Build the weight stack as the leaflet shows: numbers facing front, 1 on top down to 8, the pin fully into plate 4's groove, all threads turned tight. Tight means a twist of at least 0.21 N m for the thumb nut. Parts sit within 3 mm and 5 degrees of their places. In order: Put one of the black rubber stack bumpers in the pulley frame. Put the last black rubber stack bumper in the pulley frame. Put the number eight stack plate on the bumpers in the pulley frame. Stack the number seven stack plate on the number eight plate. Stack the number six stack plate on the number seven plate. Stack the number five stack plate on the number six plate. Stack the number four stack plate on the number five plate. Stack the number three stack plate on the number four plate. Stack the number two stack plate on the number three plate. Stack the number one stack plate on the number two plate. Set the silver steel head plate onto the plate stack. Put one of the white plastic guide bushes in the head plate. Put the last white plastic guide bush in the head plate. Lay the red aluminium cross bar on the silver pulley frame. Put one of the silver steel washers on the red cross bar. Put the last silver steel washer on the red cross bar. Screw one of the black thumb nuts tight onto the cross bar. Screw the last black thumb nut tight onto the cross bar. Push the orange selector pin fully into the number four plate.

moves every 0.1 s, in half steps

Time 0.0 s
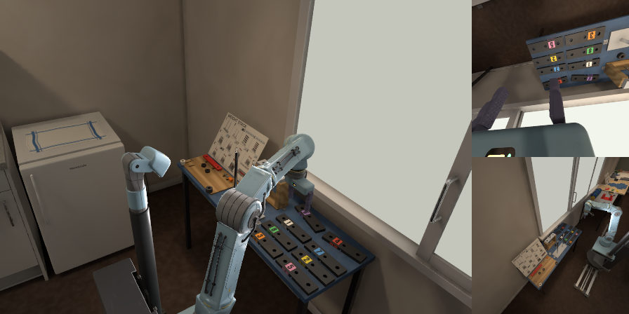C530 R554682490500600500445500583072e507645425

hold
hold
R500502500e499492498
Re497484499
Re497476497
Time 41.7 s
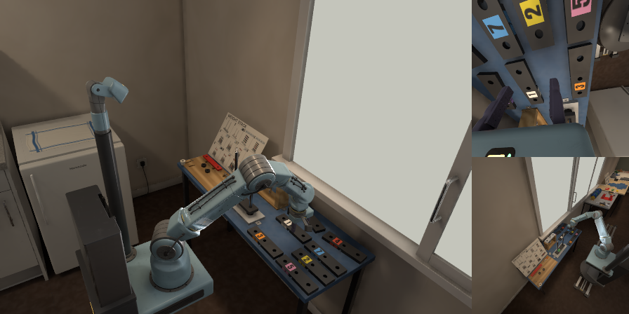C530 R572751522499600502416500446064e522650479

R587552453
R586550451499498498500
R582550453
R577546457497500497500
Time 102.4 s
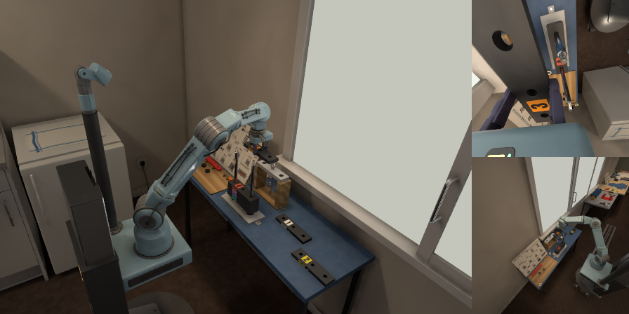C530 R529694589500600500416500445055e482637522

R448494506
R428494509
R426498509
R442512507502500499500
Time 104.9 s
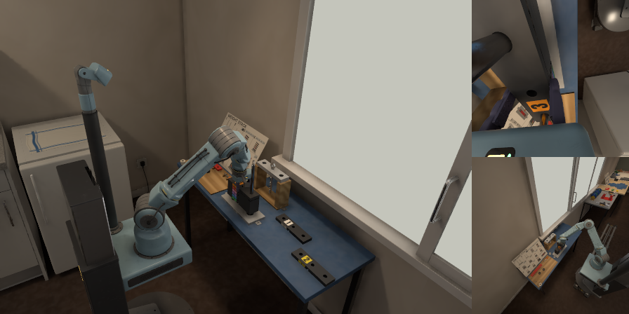C530 R511748591500600502416501445056e494648527

R488500492
hold
hold
hold
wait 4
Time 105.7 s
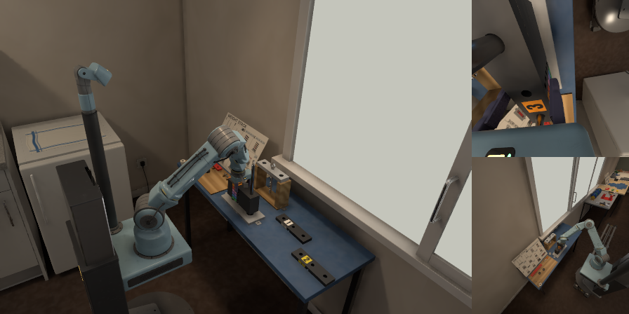C530 R510748590500600501416501445064e493648527

R503500501
hold
R500502500
hold
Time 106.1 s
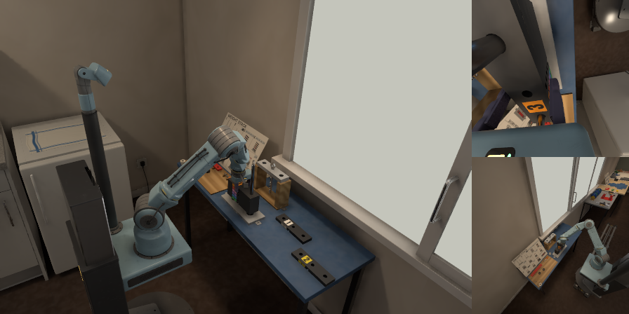C530 R510748590500600501416501445064e494648527

hold
R502474499
R503446497
R509418490
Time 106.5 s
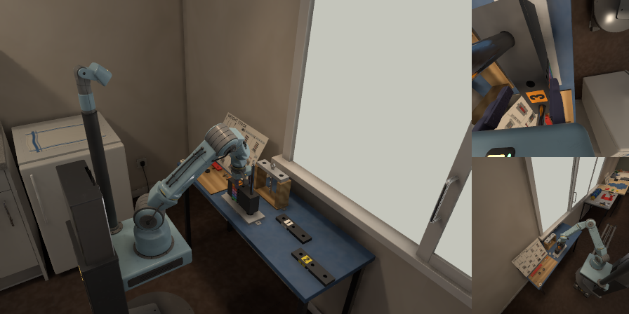C530 R510741590500600501416501445064e491645526

R515404483
R515396479
R517392478
R519394477
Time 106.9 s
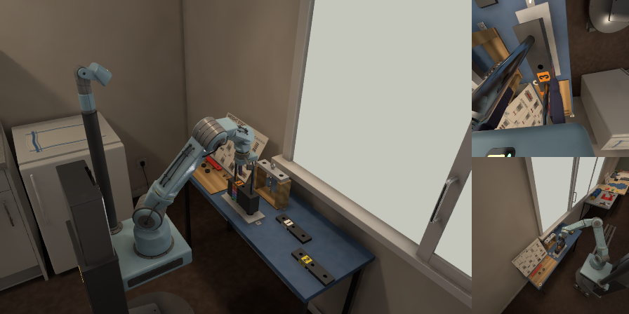C530 R514718585500600501416501445064e481636518

R522396474
R528404462
R540418446
R553454430e494498464
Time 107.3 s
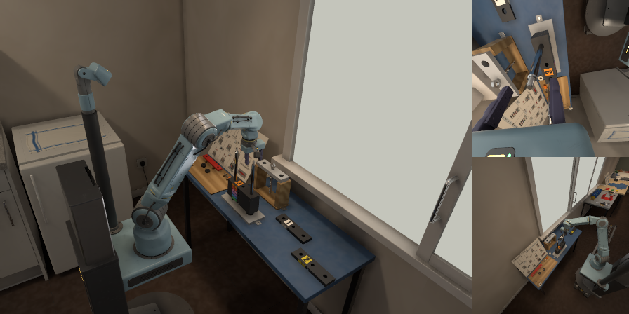C530 R521699576500600501416501445064e473630513

R560492421498498501500e512508460
R563528417e522514460
R559550423e528518462
R556564427e534526462
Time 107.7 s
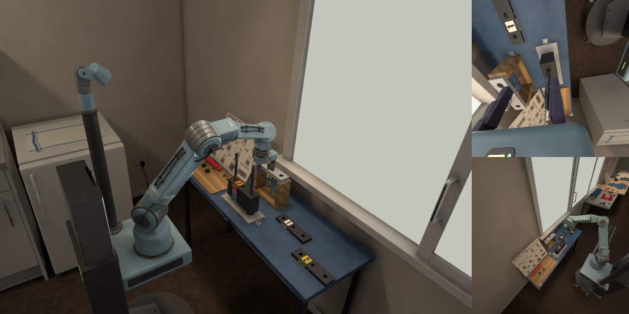C530 R534705559500600501417500444064e477633504

R554568428
R552568428
R553568430
R553568430
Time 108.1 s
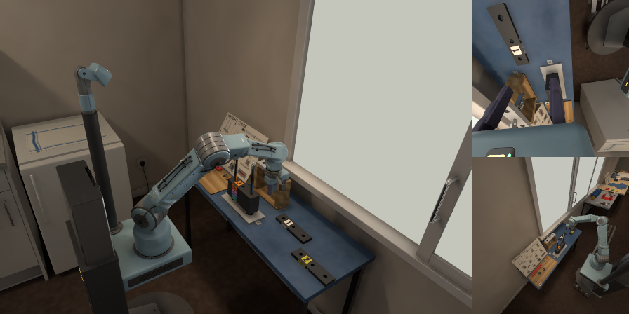C530 R546720543500600500417500444064e485640497

R554568428
R553568430
R551566431
R553566430e538552462
